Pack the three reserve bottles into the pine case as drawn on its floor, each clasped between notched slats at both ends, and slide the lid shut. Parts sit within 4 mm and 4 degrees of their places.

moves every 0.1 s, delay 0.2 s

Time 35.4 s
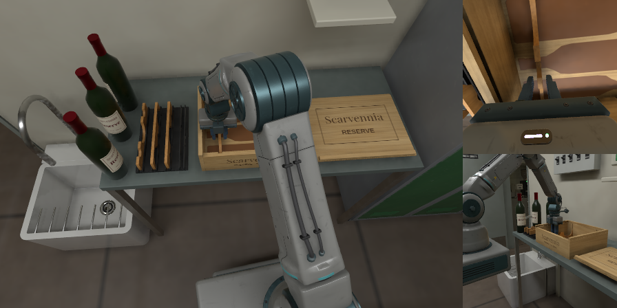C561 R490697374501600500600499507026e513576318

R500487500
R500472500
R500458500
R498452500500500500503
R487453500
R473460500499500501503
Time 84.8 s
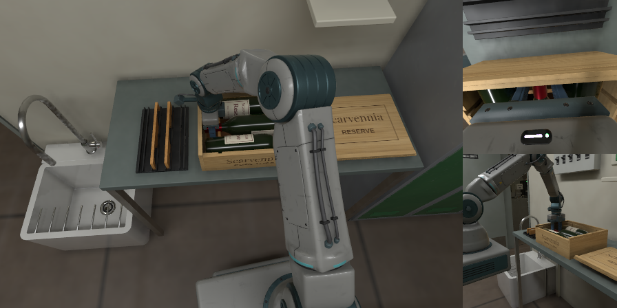C561 R483696381501600500492500600042e524583326

hold
R501497500
R500487500
R500473499
R499459499500501500500
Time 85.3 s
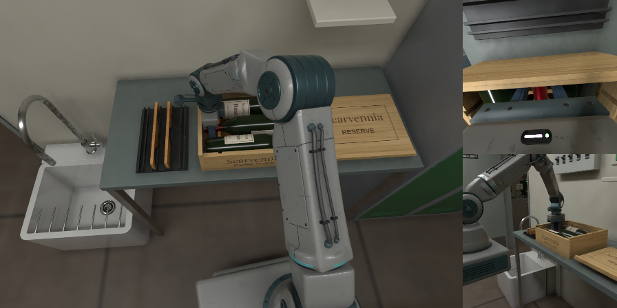C561 R483696381501600500492500600042e524583326

R498453500500503500500
R493459500500509500500
R489471499500515500497
R486483499500518500500
R486490499500519499500
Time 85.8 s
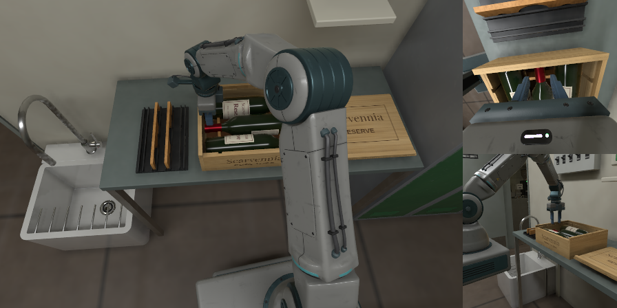C561 R482676381501600501498499600042e525573319

R486495499500519499500
R486498499501518499500
R486499499501518500500
R485499498500518500500
R484500497500518500500
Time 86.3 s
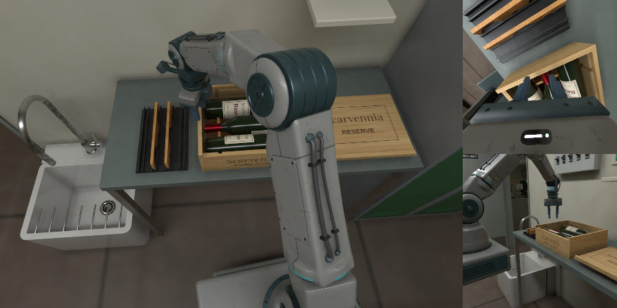C561 R475671380502600501532498595039e518572316

R484502497500519499497
R482502497500519499500
R480504496500518500500
R477506495500518500500
R476507493499518500500
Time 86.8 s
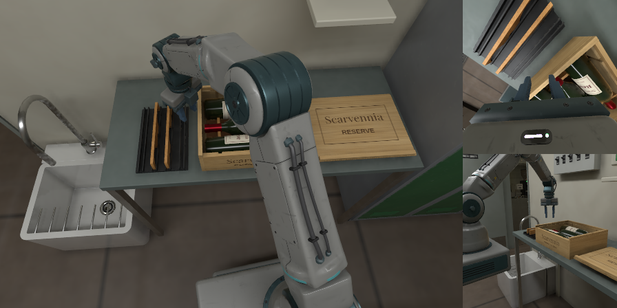C561 R466671379503600501562497578036e510573315

R475508492499518500500
R475508492499518500497
R475508492499518500500
R476508492499518500500
R477508491499518500500
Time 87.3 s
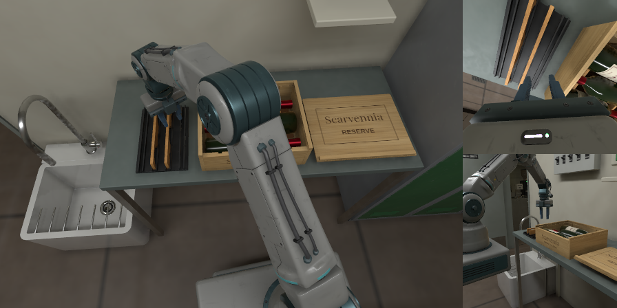C561 R453675375503600499585498553033e501578314

R477508491499518500500
R478509492499518500500
R480512492499517500500
R484515494500513501500
R489517495500509501500
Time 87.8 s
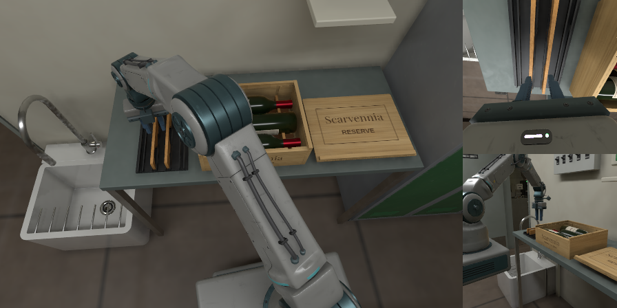C561 R441680370502600496598498522033e491583312

R496511498
R499504499
R500500500
hold
R500502500
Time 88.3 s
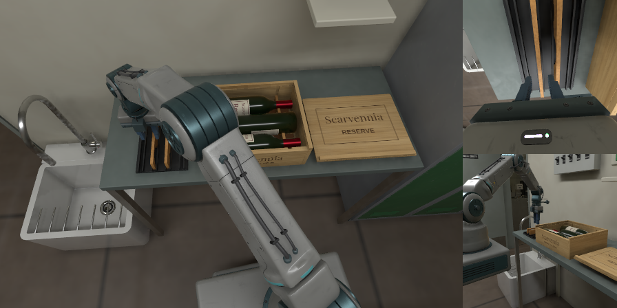C561 R436686368501600496600499507033e487586312

R500512501e501507505
R500522501
R501526502
R501523500
R500514500
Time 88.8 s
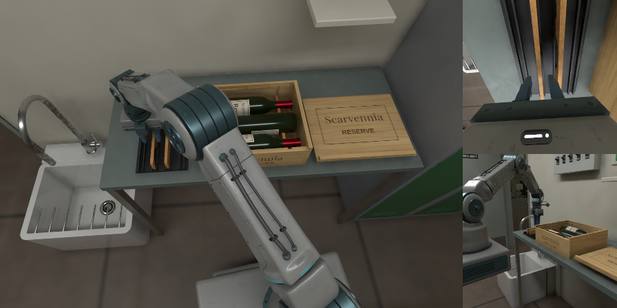C561 R436692368501600496600499508033e487589314

hold
hold
R500499500500500500467
hold
hold
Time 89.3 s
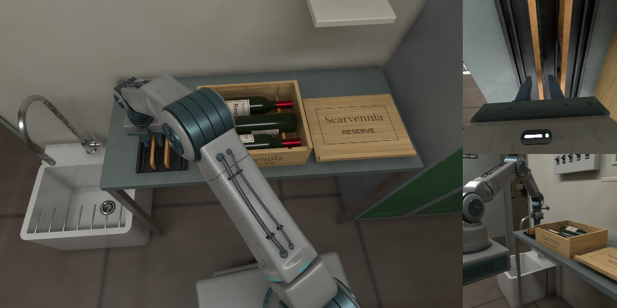C561 R436697368501600496600499508033e486593316

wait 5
R501499501
hold
hold
hold
R500485500
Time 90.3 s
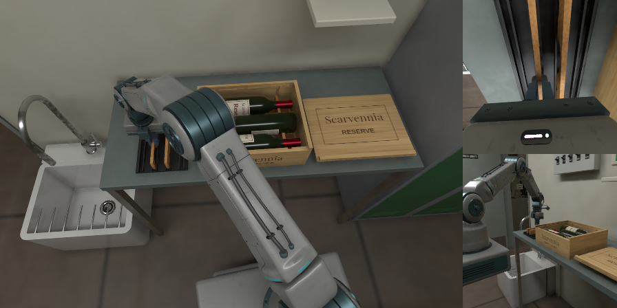C561 R436697369501600496600499508008e486593316

R502469500
R513458500
R525457500
R537463501
R546471501
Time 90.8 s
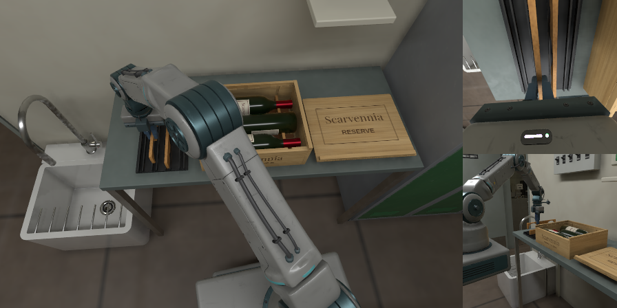C561 R439684369501600496600499508008e489586313

R551478502
R552481502
R552483503
R552484503500500500500
R551492502
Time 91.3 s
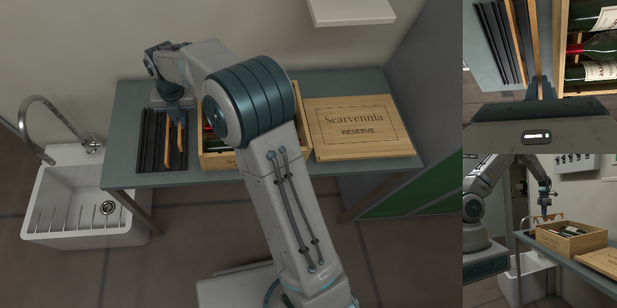C561 R465670370501600496600500508008e505570309

R547500500
R536504500
R525503500
R513501500500500499500
hold
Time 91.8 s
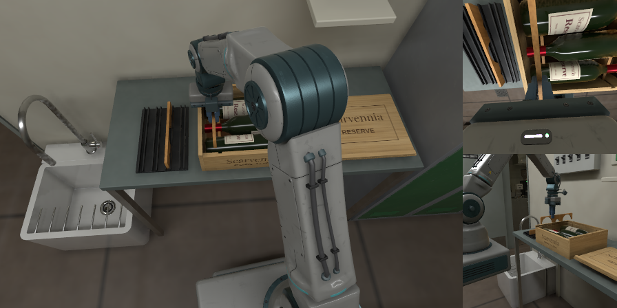C561 R488668371500600496600500508008e518563306

R500500500
hold
R500501500
R499505500
R499510500
R499512501
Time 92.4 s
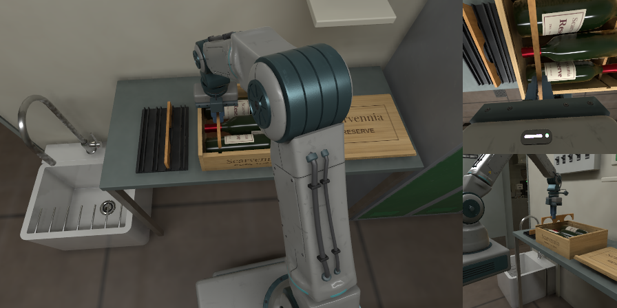C561 R490668371501600496600499508008e519563306

R500511501
R500510501
R500509500
R500510500
R500512500
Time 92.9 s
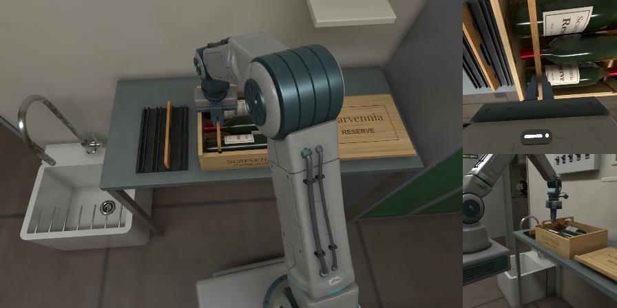C561 R490674372501600496600499508008e518565308

R500518500
R500522500
R500519500
R500513500500500500518
R500506500
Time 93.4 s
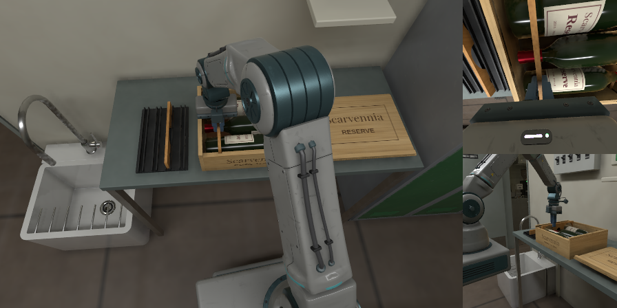C561 R490682372501600496600499508008e516568312

hold
hold
hold
hold
R499485500
R496470500
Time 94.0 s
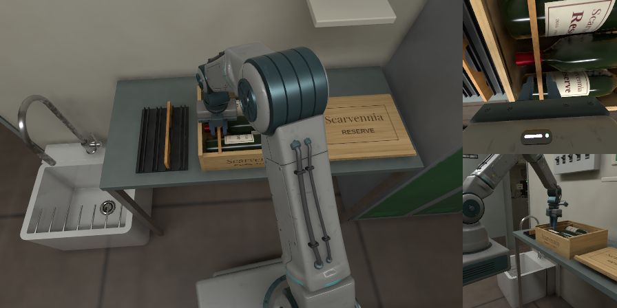C561 R490686372501600496600499508026e516570313

R484463499
R469467497501500501504
R455479496
R448493494501500501504
R447509494
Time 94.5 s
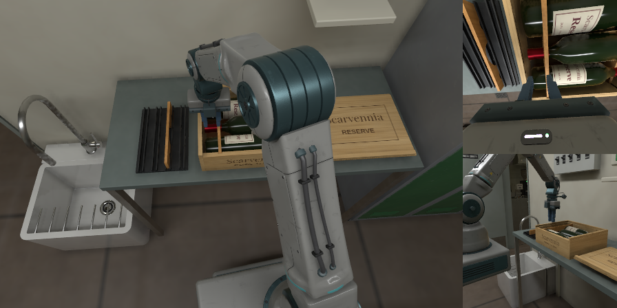C561 R483672371501600497600500508030e515565307

R450519493501500500500
R452524494502500500500
R456525496502500499500
R469525498502500499500
R484523499
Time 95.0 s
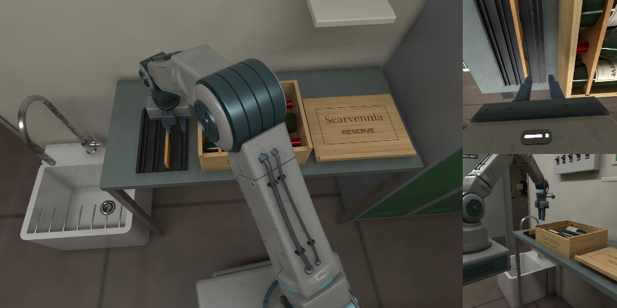C561 R456677367500600499600500508034e500572308

R495514499
hold
R500500500
hold
R500502500
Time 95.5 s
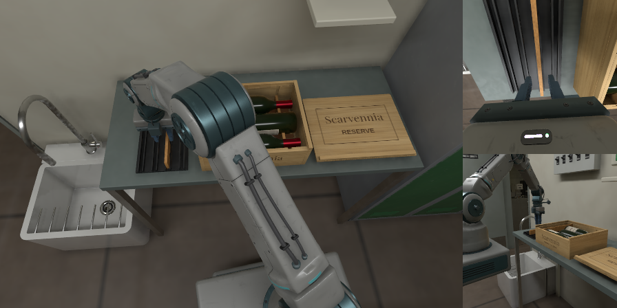C561 R447686366501600500600499508034e493578310

R500511500
R501522500e499510508
R501526500
R500523500
R500514500
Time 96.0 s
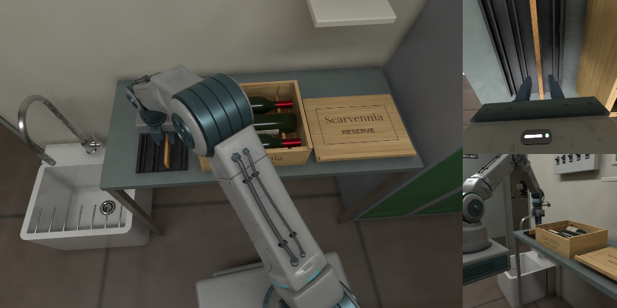C561 R447692366501600500600499508034e493581311

hold
hold
R500499500501501500466
R500500500
R500500500500500500500
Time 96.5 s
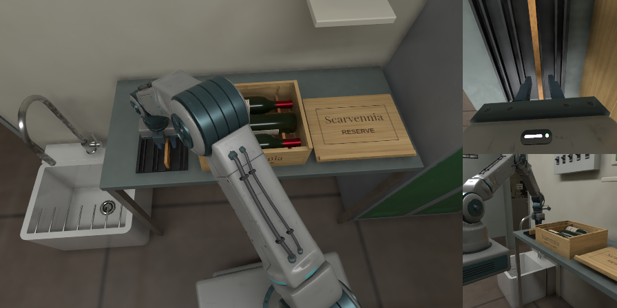C561 R447697366501600501600499508029e491584313

hold
hold
hold
R500486499
R502470500
R510458501
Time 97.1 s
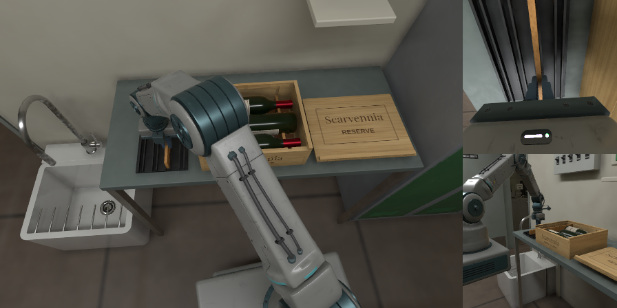C561 R447697367501600501600499507008e491584313

R521455502
R532459503
R540465503
R545471504500500500500
R548475504
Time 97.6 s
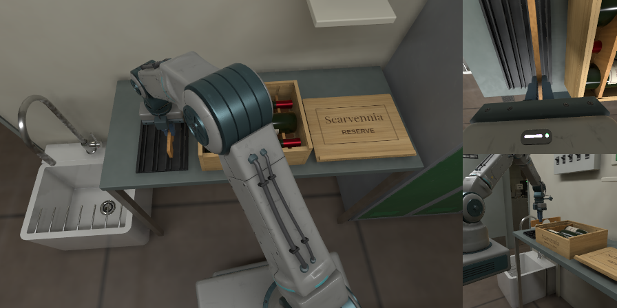C561 R455677367501600501600499507008e500572308

R550480504
R552484504
R553489503
R554493502
R554498501
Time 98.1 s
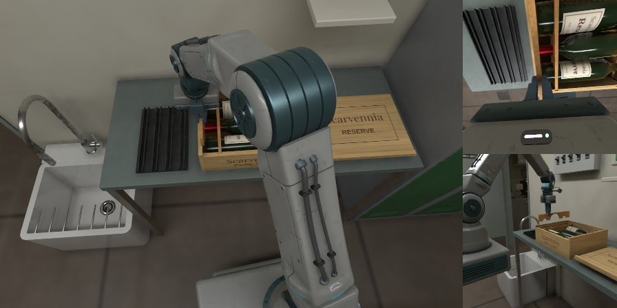C561 R481665370501600501600499507008e515561302

R554502500
R554504500
R554505500
R554506500
R553507501
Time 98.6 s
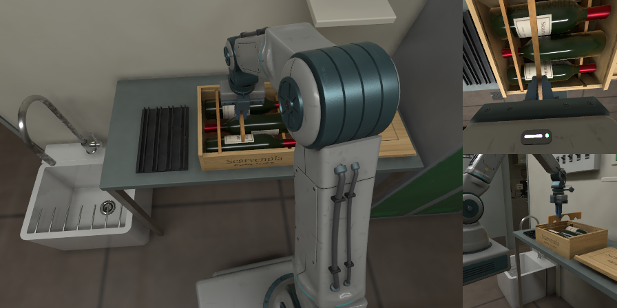C561 R510664371501600501600499507008e528557300

R550507500
R544506500
R532505500
R521503500
R510501500
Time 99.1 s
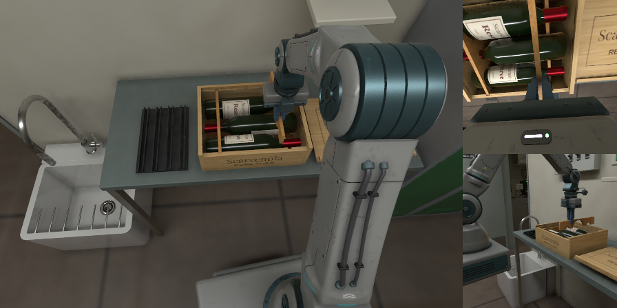C561 R537667372501600500600499507008e538557301

hold
hold
hold
R500505501
R500510501
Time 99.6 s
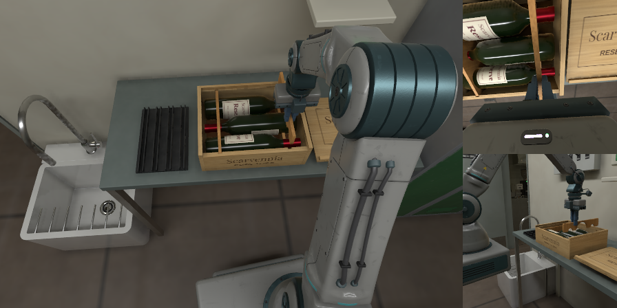C561 R542668372501600500600499507008e540557301

R500513501499500500500
R500512501
R500510501
R500509500
R500510499
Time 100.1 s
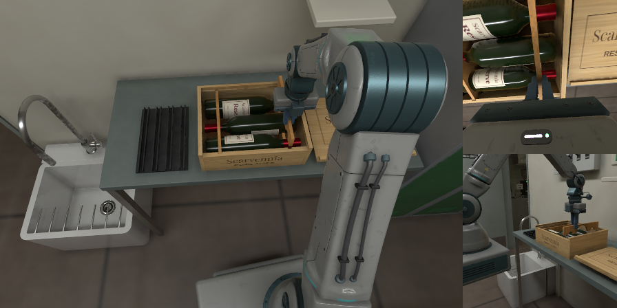C561 R542673372501600499600499507008e540559304

R500512500
R500517500
R500522500
R500520500
R500513500500500500518
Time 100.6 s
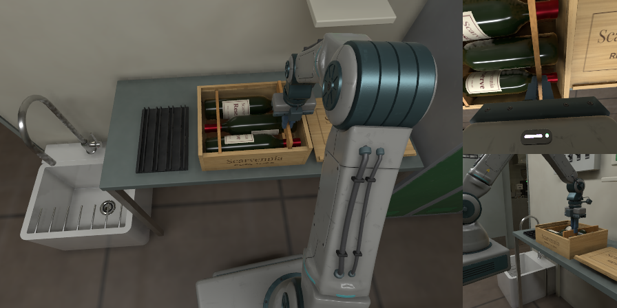C561 R542680372501600500600499507008e541562308

R500506499
hold
hold
hold
hold
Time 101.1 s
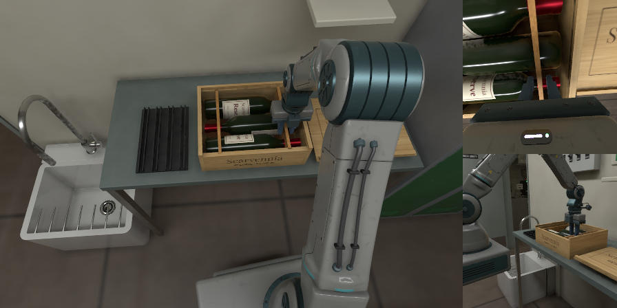C561 R542686372501600499600499508026e541565311

R500484500
R501470500500502500503
R505466498501508500500
R508472497500515500504
R510482496500519500500
R511490496500519500500
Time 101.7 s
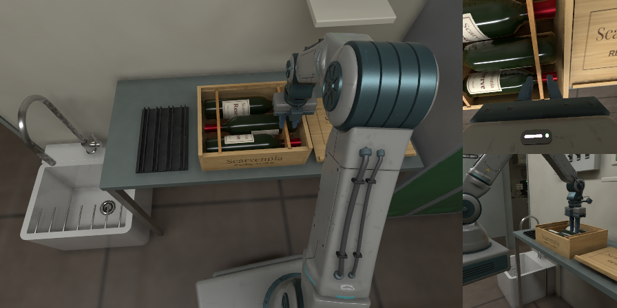C561 R543676372501600500600499502029e540560305

R510495496500519500500
R510498496500519500503
R511499496500519500500
R513499496500519500503
R514499495500519500500
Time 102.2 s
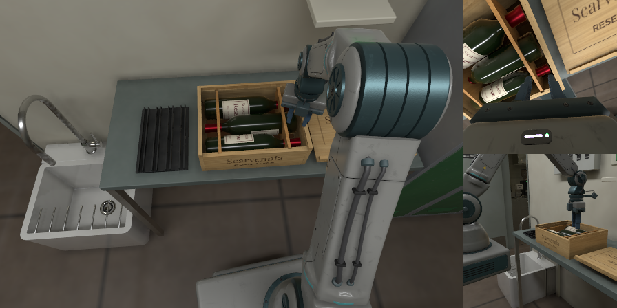C561 R549670370501600500595499468034e540557301

R515500494500519500500
R518500493500519500500
R521501493500519500500
R524501492500519500500
R527501491500519500503
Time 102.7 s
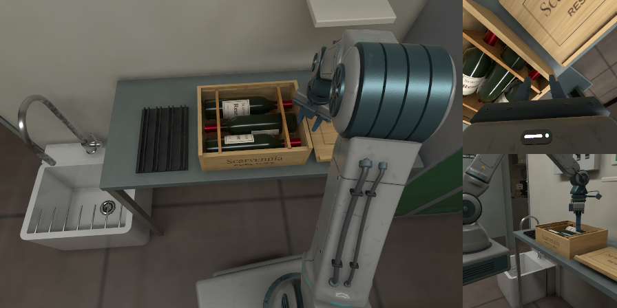C561 R556670367501600500577499437037e540556300

R527501491500519500500
R525502491499519500500
R522502491499519500500
R519502491500519500500e507500499
R518502491500519500500
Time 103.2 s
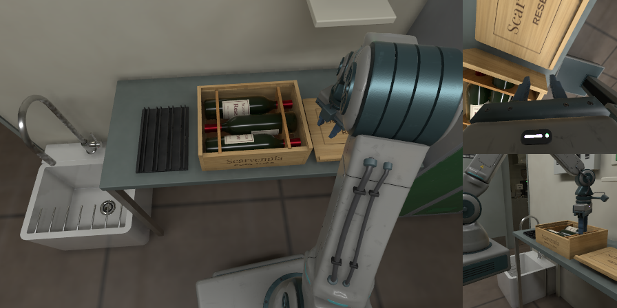C561 R570671363501600500550499413040e543557300

R516502492500519500500
R513503493500517500500
R510502494500514499500
R506501496500509499500
R504501498500506500500
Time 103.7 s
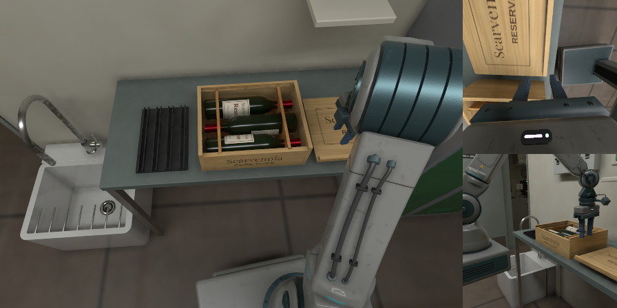C561 R579672359500600499518499402040e546557301

hold
R501500499
hold
hold
R510502500
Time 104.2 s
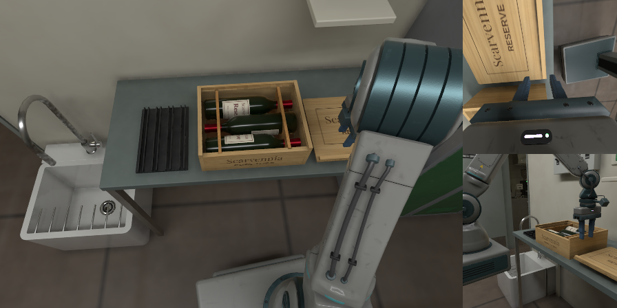C561 R581673358501600499507499400040e546557301

R521505499
R532509498
R539513497
R542519497
R540526497
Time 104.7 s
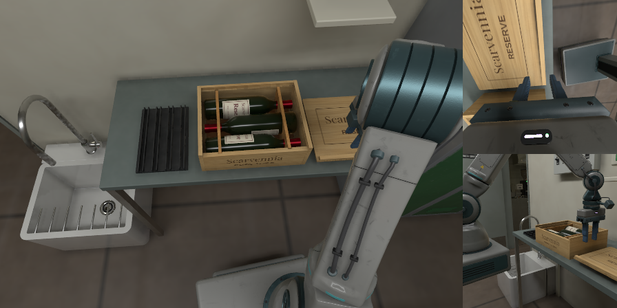C561 R589675357501600499508499400040e550559303

R531532498
R522535498
R511531499
R504524500
R501518500
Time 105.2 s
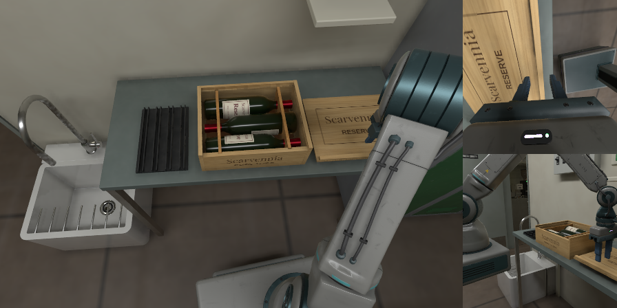C561 R607689356500600499508499400040e563570311

R500515500
R500509500
hold
R500500500
R500500500500500500460
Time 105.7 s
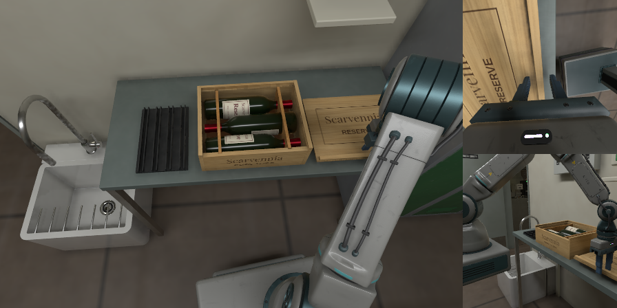C561 R608699356501600499508499400040e566575315

hold
hold
hold
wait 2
R500491500
R500480500
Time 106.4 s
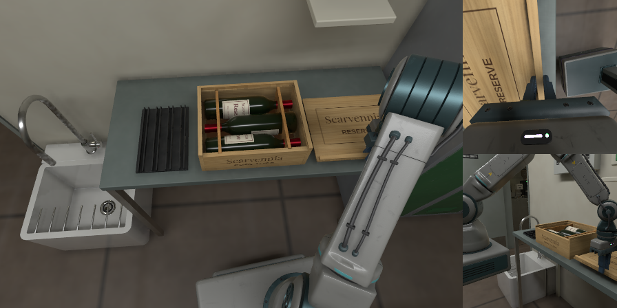C561 R609699356501600499508499400013e566575315

R499469501
R500462500
R501459500
R499459500
R494463500
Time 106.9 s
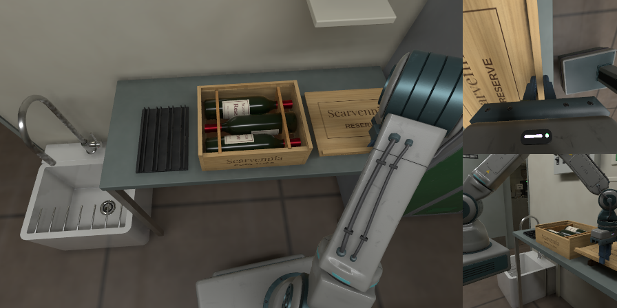C561 R608687356501600498508498400013e562569311

R488468500
R483480500
R482492499501500500500
R488499499
R496499500
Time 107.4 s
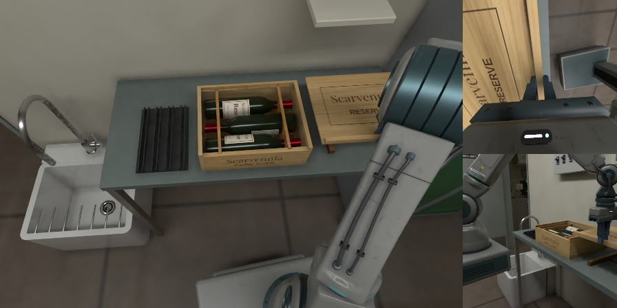C561 R604670356501600499507499400013e556560303

hold
hold
B499500500
B492500500
B480500500
